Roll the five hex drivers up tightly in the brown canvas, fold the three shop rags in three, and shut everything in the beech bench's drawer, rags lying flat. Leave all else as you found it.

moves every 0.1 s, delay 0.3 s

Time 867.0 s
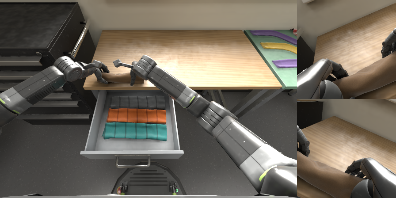C557 R480630366470595504500496600062t515509624i521585625m504587625r487584622l472585609e558601293 L446630367531595506500507400037t515481624i521429625m504429625r487434622l473432609e386582275 E500552

R501498495t500508500i500496500m500499500 L500499494
R501499495501500500500t500503500m500495500 L500499494
R501499495t500502500m500498500r500496500l500497500 L501499494501500500500
R501499495t500506499i500496500m500496500r500495500l500496500 L501499494
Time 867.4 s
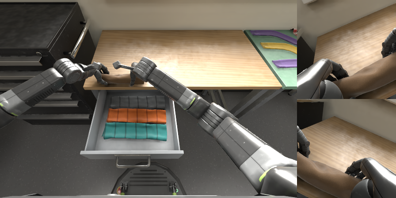C557 R480630365470595505500495600052t515514624i520581625m504583625r487580622l472581609e559602293 L446630365531595507500507400037t515481624i521429625m504429625r487434622l473432609e385582273 E500552

R501499496501500501500t500508499i500495500l500496500 L501499494
R501499497t500506499m500497500r500496500l500497500 L501499494501500500500
R501500495502500500500m500498500r501495500l500497500 L501499493503500500500
R501500493504500500500t500502500m500498500r501494500l500497500 L501500492505500500500t500501500i500496500m500495500r501491500l500490500
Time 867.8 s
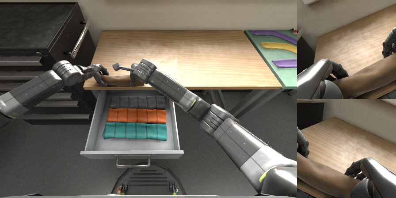C557 R480630363470595506500494600041t515521624i520575625m504578625r487576622l472576609e560603292 L446630362531595508500508400037t515481624i521429625m504429625r487434622l473432609e384582271 E500552

R501501491506500500500 L501500492508500500500t500506500i500491500m500490500r501486500l500486500
R501502493506500500500t500501500r500498499l500498500 L501501494508500500500r501490500l500487500
Rr500498499 L501500497505500500500m500496500r500493500
Rt500501500 L501499499r500497500l500498500
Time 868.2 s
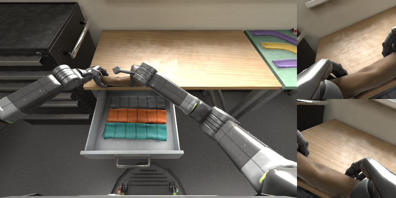C557 R480631361470595511499488599039t515521624i520573625m504576625r488574623l472573609e562605289 L446631360531594515501515401043t515483624i521424625m504424625r488425622l472423610e382583267 E500552

R501499499i500499500r500499500
hold
Rt500501500
hold
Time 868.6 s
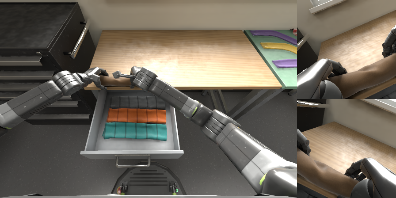C557 R480631360470594514499485599040t515520624i520574625m504575625r488573622l472572609e562606289 L446631360531593519501520402052t515487624i521420625m504420625r488419622l472417609e381584265 E500552

R501499499501500500500 Lt500498500i500502500m500502500r500502500l500502500
R500499497505500500500t500501500i501500500r500500499l500501500 L501500498501500500500t500495500m500501500r500506500l500506500
R500500495509501500500t500499500r500501500l500503500 L501502497503500500500t500498500m500501500r500502500l500501500
R501502494510501500500m500499500r500502500l500505500 L500503496506500501500t500498500r500505500l500504500
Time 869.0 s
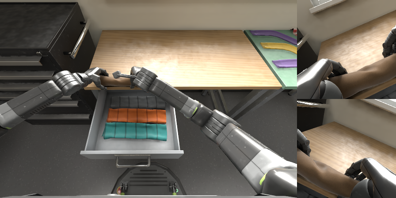C557 R480631360470594514499485599040t515520624i520574625m504575625r488573622l472572609e562606288 L446631360531593519501520402051t515486624i521420625m504420625r488419622l473418609e381584265 E500552

R501502495511500500500t500501500i500499500m500498500r500501500l500503500 L500502496508500501500t500494499i500503500m500502500
R501502495512500500500t500505500i500498500m500499500r500495500l500497500 L500501496510500500500t500498500m500504500r500501500l500501500
R500501495513500500500t500509499i499496500m500498500 L501501495512500500500t500497500m500501500r500502500l500502500
R500502494513500500500t500509498i499495499m500498499r500495500l500496500 L501501495513500500500t500500501m500501501r499500500l500501500
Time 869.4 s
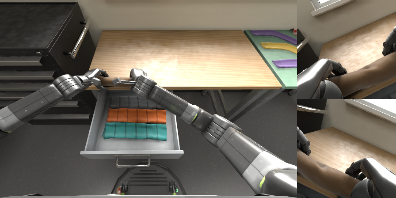C557 R480632359470591527500471596040t515520624i521574625m504575625r488575622l472576609e564610285 L446632359530592526500527404045t515482624i521422625m504421625r488425622l473423609e381586262 E500552

R501502495512500500500t500508498i500495499m500497499r500496500l500497500 L502501495512500500500r500503500l500503500
R501502496510500500500t500506499 L501501496509500500500t500495499i500503500m500502499r500503500l500503500
R501501496507500500500e503504495 L501500497507500500500t500497500i500504501m500505500
R501500496505500500500t500503500e502502497 L501499498506500500500m500505500
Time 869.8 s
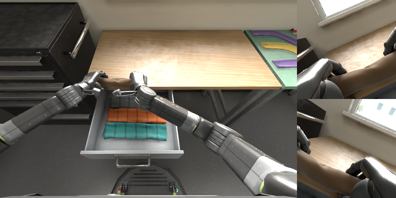C557 R480632358470586542500456590032t515526623i521572625m504573625r487570622l472571609e565613281 L446633358531587540500542409041t515480624i521424625m504423626r487426622l472424609e381591257 E500552

R501499497505500500500t500504500m500498500r500498499l501499500 L501500498505500500500t499498500i500504500m500504500r500502500l500502500
R500500497505500501500i500496499 L501499497505500500500t500498500i500502500m500501500r500505500l500504500
R500500497505500501500t500505499m500498500r500498500l500498500 L501500496506500500500t500493499i500504499m500502499l500505500
R501499497505500500500i500496500m500498500r500497500 L501500496507500500500t500501500i500501500m500501500r500502500l500502500
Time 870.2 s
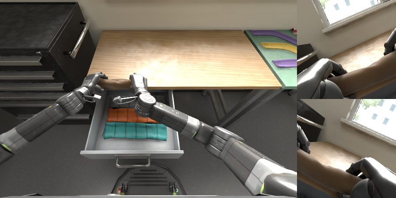C557 R480633357470581551500446584029t515527624i521570625m504572625r487568622l472570609e566616277 L446633357531582549500551414034t515477624i521428626m504428625r488429622l472427609e383597251 E500552

R501499497505500500500t500504499m500498500 L501500496507500500500t500497500i500503500m500502500r500503500l500503500
R501499497506500500500t500504499i500496500l500499500 L501499496507500500500t500494499i500504500m500502500
R501500497506500500500m500498500r500498500l500498500 L501499496507500500500t500492498i500505499m500503499r500503500
Rt500504499i500496499 L501499497t500493498i500504499m500503499r500503500l500503500
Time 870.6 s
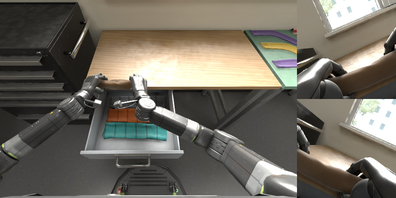C557 R480633356470577556500441581025t515530623i521569625m504570625r487567622l472568609e567617275 L446633356531577555500558419029t515474624i521431625m504429625r488433622l472431609e385601247 E500552

R501499498r500498500 L501499498502500500500i500504499
R501498498501500500500t500504499 L500498499
L500498498
R501498498m500499500 L501497498
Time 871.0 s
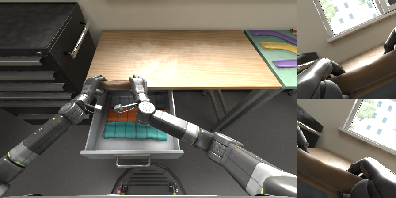C557 R480633356470574561500436577023t515530623i521567625m504569625r487565622l472567610e567618273 L446633355531573561500564423020t515469623i521434625m504433624r488436622l472435610e389607242 E500552

L501497498m500501500
Rl501499500 Lr500501500
hold
Ll500501500
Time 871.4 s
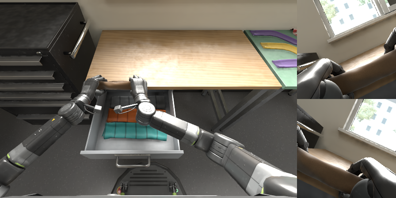C557 R480633355470573561500436576022t515531623i521567625m504568625r487565622l472566610e567619273 L446632355531573561500564424019t515469623i521435625m504433624r488437622l472435610e389607241 E500552

Ri499497500 Lt501496499
hold
Rm500499500
Rt500505499i500497499r500498500l500499500
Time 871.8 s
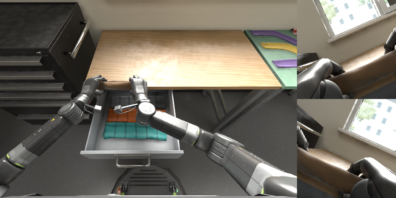C557 R480633355470573561500436576022t515531623i521567625m504568625r487565622l472566610e567619273 L446632355531573561500564423019t515469623i521435625m504434624r488438622l472436610e389607241 E500552

Rm500498499
Ri500497499
hold
Rm500499500
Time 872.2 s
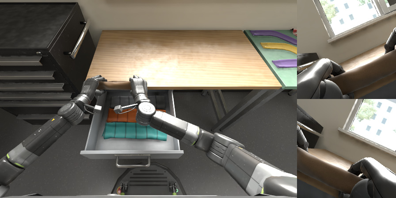C557 R480633355470573561500436576021t515531623i521566625m504567625r487564622l472566610e567619273 L446632355531573561500564423019t515469623i521435625m504434624r488438622l472436610e389607241 E500552

hold
hold
hold
hold
R501498500 L501498499
